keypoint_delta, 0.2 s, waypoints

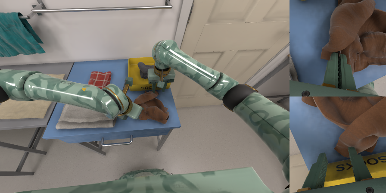R 70 437 348, -1 100 0, -100 -1 -8, 38. L -45 433 233, 21 90 37, 87 0 -49, 2. Base. Head -5 55. Camera 1281, 0 82 57, 100 0 0

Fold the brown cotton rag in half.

R500530500500500500500500500 L500500499496501503504501499 B500500500
